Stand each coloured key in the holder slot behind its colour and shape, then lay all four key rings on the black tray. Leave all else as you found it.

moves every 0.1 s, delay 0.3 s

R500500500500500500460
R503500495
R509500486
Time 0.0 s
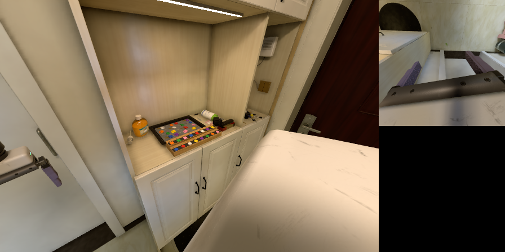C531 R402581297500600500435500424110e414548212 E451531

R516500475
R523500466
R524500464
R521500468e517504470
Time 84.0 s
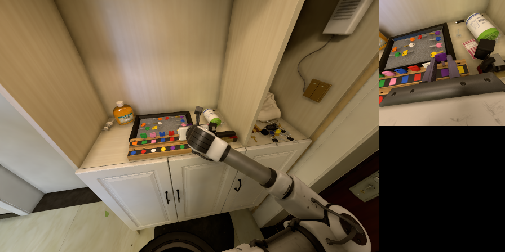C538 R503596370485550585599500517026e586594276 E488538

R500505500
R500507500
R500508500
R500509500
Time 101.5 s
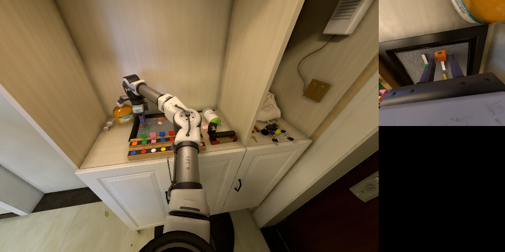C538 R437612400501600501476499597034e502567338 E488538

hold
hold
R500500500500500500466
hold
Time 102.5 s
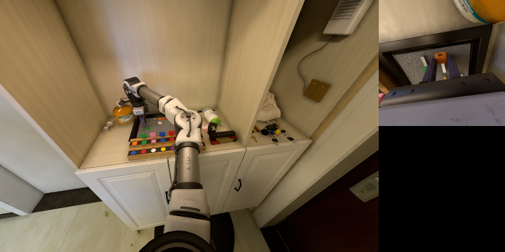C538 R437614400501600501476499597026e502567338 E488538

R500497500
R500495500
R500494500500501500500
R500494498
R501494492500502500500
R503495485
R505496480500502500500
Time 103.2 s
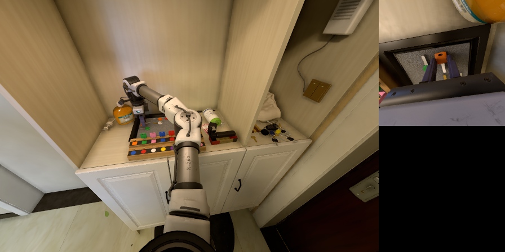C538 R437612400501600501477499597026e502566338 E488538

R506497476
R505498474499501500500
R505499473499501500500
R505500475499502500500
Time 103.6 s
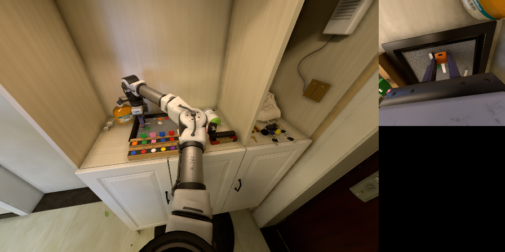C538 R438610394501600501480499598026e510565337 E488538

R505501479
R503501485500502500500
R501503490
R501506495
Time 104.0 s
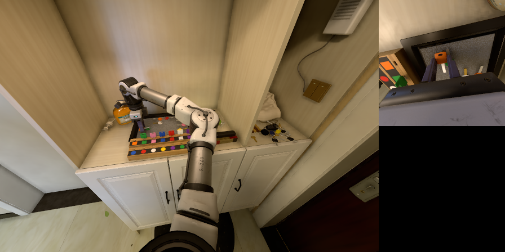C538 R441610383501600501481499598026e518565336 E488538

R500510498
R500509500
R500506500500500500510
R500502500500500500508
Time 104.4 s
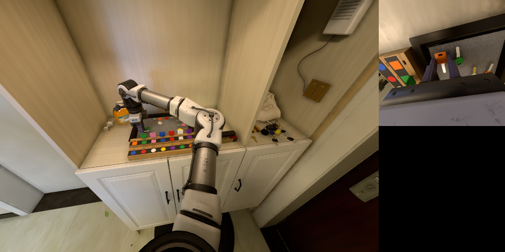C538 R441611380501600501483499599026e520565336 E488538

hold
hold
hold
hold
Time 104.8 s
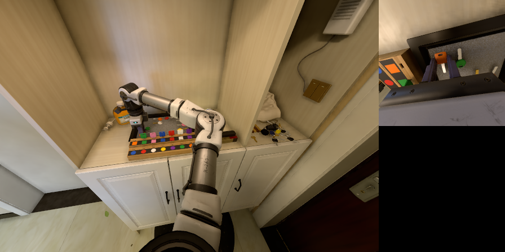C538 R441614380501600501483499599026e520566336 E488538

hold
hold
hold
R500497500
R500495500
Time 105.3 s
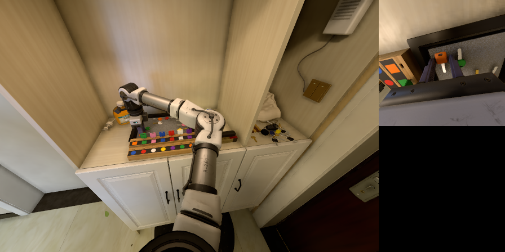C538 R441613380501600501483499599034e520566336 E488538

R500493500500500497500
R500494500501500493500
R500494500502500489500
R500495500502500486500
R500494500503501483500e471478498
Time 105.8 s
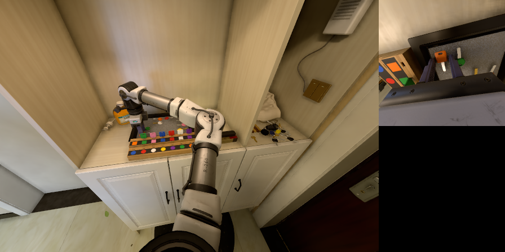C538 R441611380505600501483499598034e517564336 E488538

R500495500503501482500e466478498
R500494500503500481500
R500495500503500481500
R500496500503500482500
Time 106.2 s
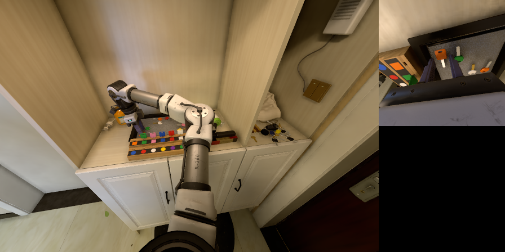C538 R441609380524597505483499599034e506556335 E488538

R500497500502500484500e471493496
R500498500502500487500
R500498500502500491500e484492495
hold
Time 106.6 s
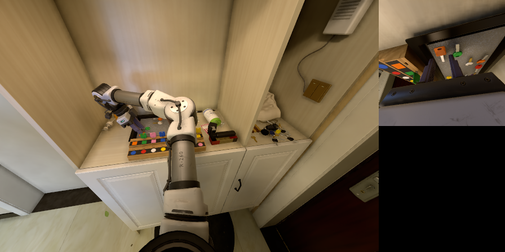C538 R441607380548587508483500599034e493554334 E488538

hold
hold
hold
hold
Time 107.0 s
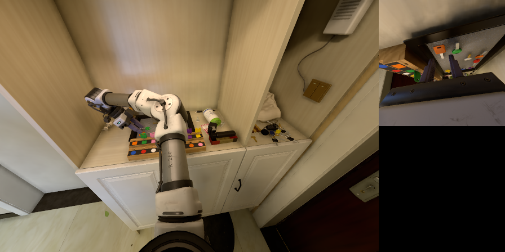C538 R442606380557582510483500599034e489551333 E488538

hold
R500501500
hold
R499501500500500499500
hold
R500500500
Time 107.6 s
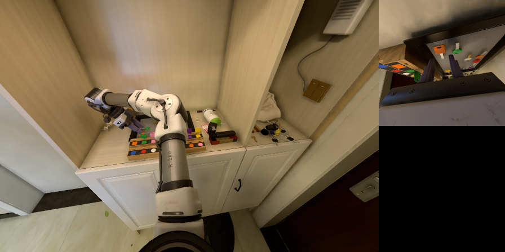C538 R442607380557582510483500599034e489552333 E488538

R501502500
R501507500
R500511500
R500512500
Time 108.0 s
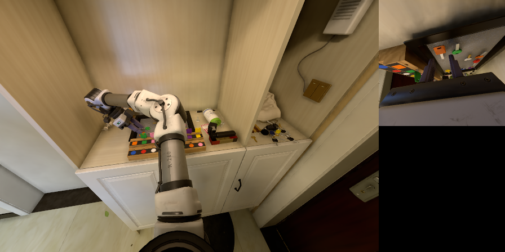C538 R441607380558581510483500599034e488552333 E488538

R500509500
R500506500
R500503500
hold
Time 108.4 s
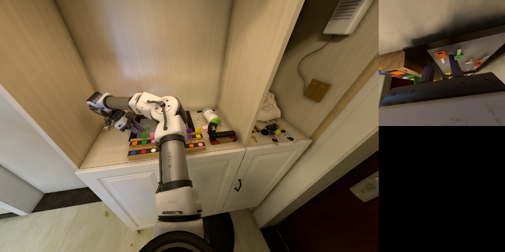C538 R441611380558581510483500599034e489554334 E488538

hold
R500500500500499500466
hold
R500500500500500500500
hold
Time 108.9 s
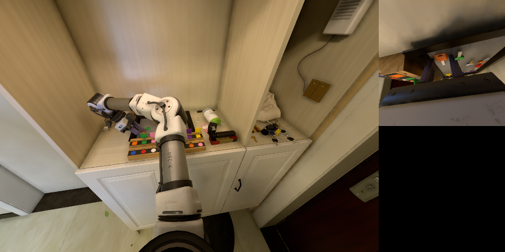C538 R441612380558581510483500599034e489554334 E488538

hold
hold
hold
hold
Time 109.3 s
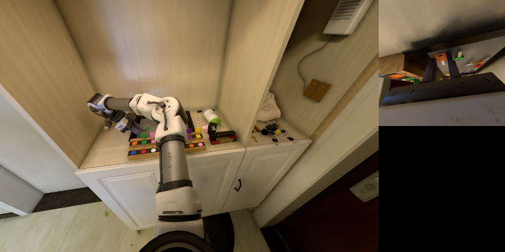C538 R441612380558581510483500599026e489554334 E488538

R500498500
R500495500
R500493500502502503500
R500493500504504506500
R500493499506507509500
R499492497508509511500
R499492496509510512500
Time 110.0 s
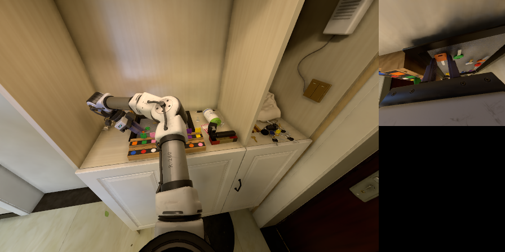C538 R442610380556582510485498599026e491553334 E488538

R499492495509511514500
R499492495509511514500
R499493494510511514500
R498493493510511514500
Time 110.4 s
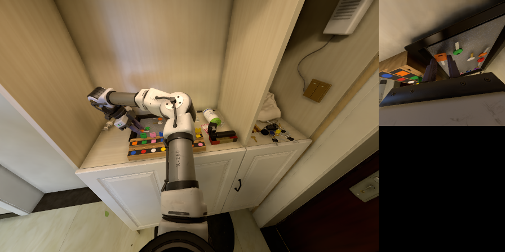C538 R441607378544589514498485599026e499549333 E488538

R498492493510511515500e529498496
R499492493510511515500e529506499
R499493493510511514500e528506498
R499493492510511514500e525505497
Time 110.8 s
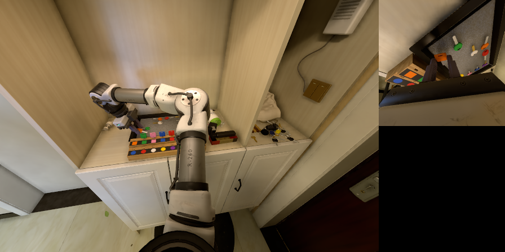C538 R440604376528594521518473595026e511546331 E488538

R498492491510511514500e524510498
R499493491510511514500e523512498
R499493492509511514500
R499493492510511514500
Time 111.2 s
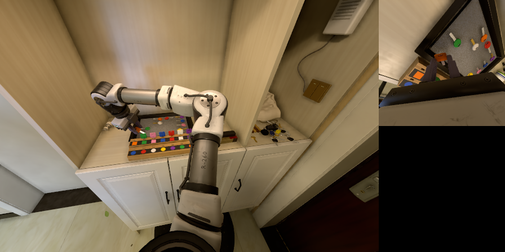C538 R440601373513594532539466585026e522549330 E488538

R499493491510511514500
R499495491510511514500
R499495491510511515500
R499496491510511515500
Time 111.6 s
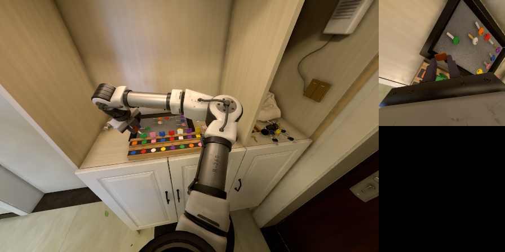C538 R440598369500590544559464572026e530550328 E488538

R499496491510511514500
R499497492510511514500
R500497492510511514500
R500498492510511514500
